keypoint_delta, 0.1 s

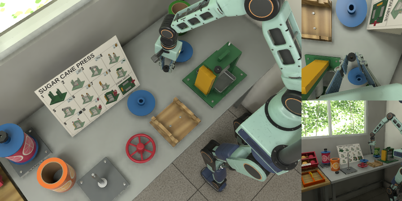R 65 1083 647, 0 100 0, -90 0 44, 29. Base. Camera 1982, 0 91 41, 100 1 0

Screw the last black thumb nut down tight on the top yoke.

R545472515495500508506501490 B500500500
